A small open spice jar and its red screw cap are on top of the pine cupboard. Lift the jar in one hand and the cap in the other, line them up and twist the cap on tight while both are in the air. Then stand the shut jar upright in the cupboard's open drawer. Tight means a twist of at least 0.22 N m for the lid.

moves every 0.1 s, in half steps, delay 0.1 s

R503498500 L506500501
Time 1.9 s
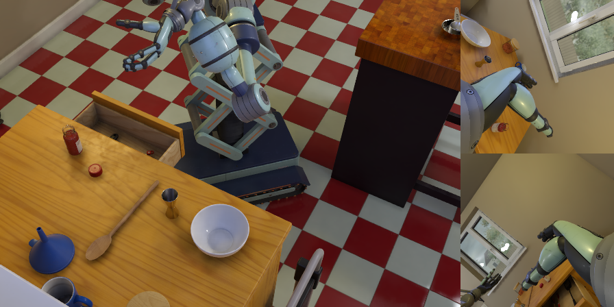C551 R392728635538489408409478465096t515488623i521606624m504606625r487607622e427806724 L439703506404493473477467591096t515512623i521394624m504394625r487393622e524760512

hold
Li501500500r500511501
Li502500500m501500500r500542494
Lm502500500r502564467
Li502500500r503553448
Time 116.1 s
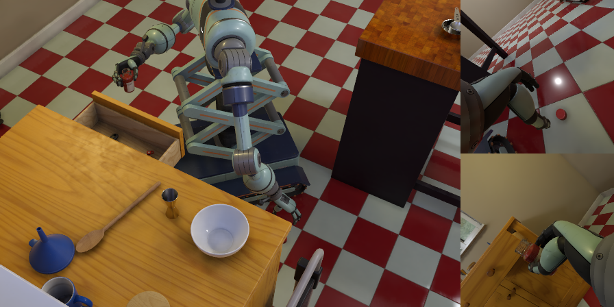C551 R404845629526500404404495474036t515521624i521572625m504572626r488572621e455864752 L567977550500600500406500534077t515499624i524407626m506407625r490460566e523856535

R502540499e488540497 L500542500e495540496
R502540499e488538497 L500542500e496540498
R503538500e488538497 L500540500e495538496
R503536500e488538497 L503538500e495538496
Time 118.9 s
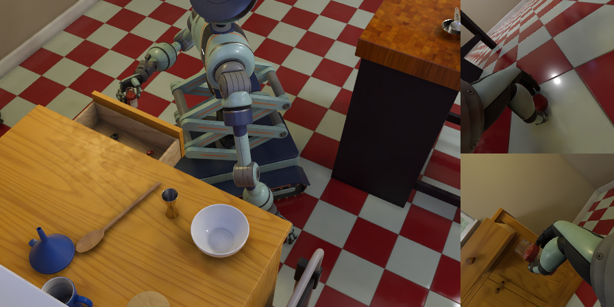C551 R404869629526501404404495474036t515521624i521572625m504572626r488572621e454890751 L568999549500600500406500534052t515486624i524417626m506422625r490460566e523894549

Lt500496500i500505500m500505500
Lt500496500i500505500m500505500
Lt500496500i500505500m500505500
Lt500496500i500506500m500505500
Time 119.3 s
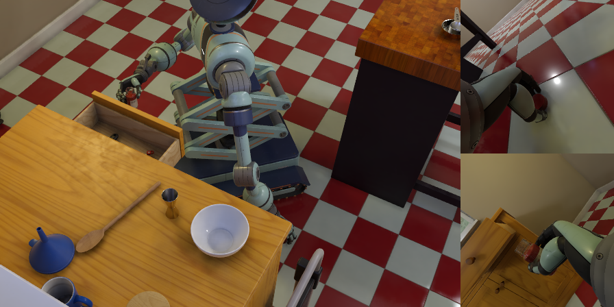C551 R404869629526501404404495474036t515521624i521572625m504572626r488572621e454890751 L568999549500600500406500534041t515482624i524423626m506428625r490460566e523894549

Lt500496500i500506500m500505500
Lt499501500i500506500m500501500
Li500506500
Li500506500
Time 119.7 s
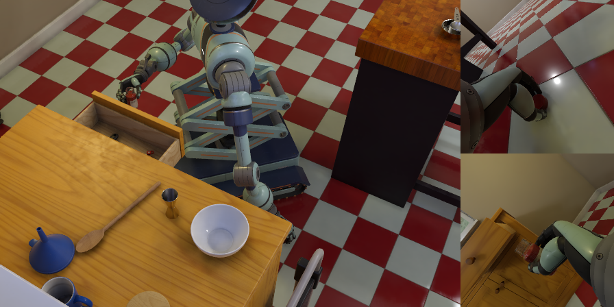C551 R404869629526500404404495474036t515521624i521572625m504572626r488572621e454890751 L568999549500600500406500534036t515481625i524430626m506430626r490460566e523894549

Li500506500
Lt501494499i500502499m500502499
Lt501488498i499503498m500505498r500500498
Lt502486498i499504498m500505498r500500497
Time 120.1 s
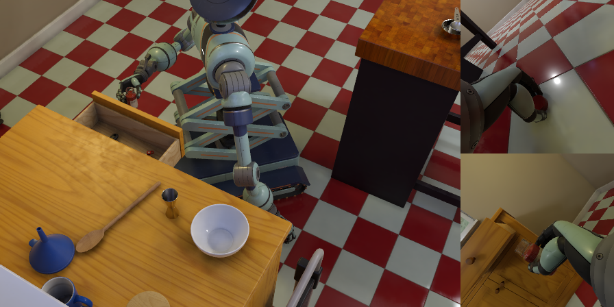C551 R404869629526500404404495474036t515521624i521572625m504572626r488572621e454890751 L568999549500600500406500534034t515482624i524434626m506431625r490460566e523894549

Lt501489499
Lt501488498i499507498m500506498r500500497
Lt501487497r500500497
Lt501486497i499508498m500507498
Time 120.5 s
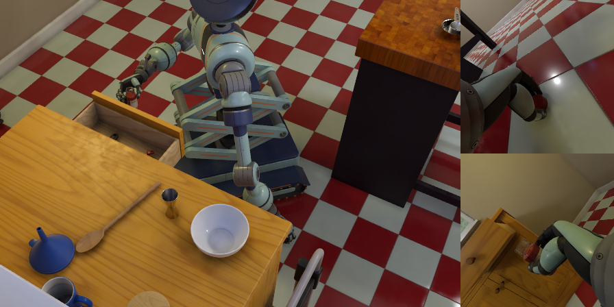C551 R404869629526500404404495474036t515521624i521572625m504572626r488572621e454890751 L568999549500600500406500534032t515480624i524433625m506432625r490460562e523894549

Lr500500497
Lt501485497
Lm500508498r500499497
Lt501484497i499508498
R503494500 L501496502r500499498
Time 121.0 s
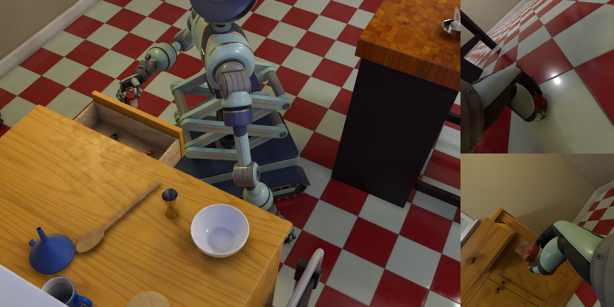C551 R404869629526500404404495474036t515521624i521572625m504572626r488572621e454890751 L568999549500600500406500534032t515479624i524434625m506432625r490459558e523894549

R503486500e492490496 L501490502r500499499e492490496
R503480500e492480496 L500482500r500499499e492482499
R503472500e490470497 L500474500r500499499e496472501
R503466500e489462498 L502468499r500499499e497466500
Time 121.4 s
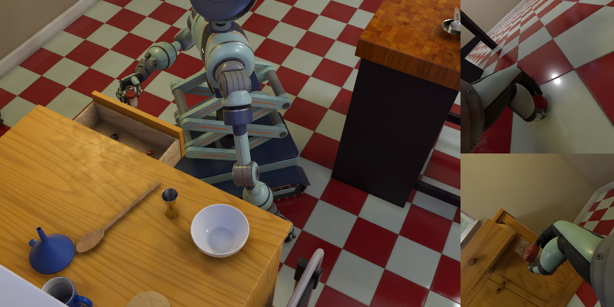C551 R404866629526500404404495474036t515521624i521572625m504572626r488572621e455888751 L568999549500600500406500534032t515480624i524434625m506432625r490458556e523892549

R502460499e488460497 L502460499e497460495
R502452499e489460495 L500454500e495454489
R503448500e488460494 L500450500e495450486
R504454499e489458495 L501454502e497454492
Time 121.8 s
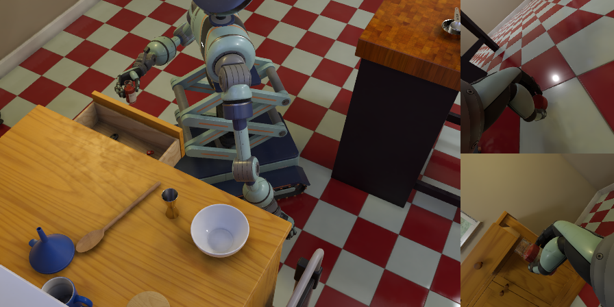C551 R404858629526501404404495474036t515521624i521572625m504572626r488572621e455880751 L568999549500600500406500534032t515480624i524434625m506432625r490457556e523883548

R504456499e490456497 L502458499e497456495
R503458500e489456498 L503460500e496458498
R503458500e489456498 L500458500e495458496
R503460500e489456498 L500460500e496458498
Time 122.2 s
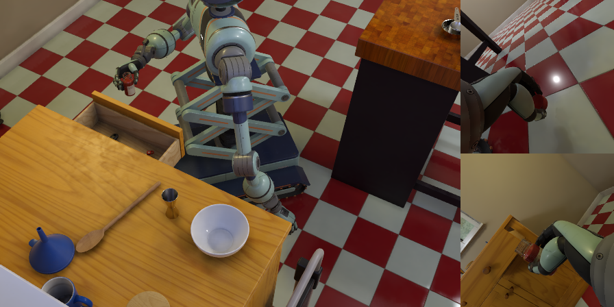C551 R404848629526500404404495474036t515521624i521572625m504572626r488572621e455872750 L568997549500600500406500534032t515480624i524434625m506432625r490457556e523874547

R503458500e488456497 L500460500e496458498
R503458500e488456497 L501460502e496458498
R503456500e488456497 L501458502e495456496
R504456499e488456497 L503458500e495458496
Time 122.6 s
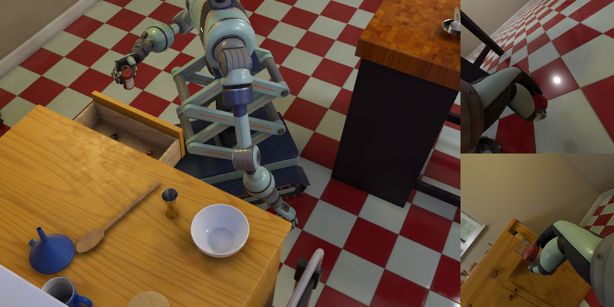C551 R404839629526501404404495474036t515521624i521572625m504572626r488572621e455863751 L568988549500600500406500534032t515480624i524434625m506432625r490457556e523865547

R504458499e486456498 L502460499e496458498
R503456500e486456498 L500458500e495456496
R503458500e486456498 L501458502e495456496
R503460500e488456497 L500460500e494458499
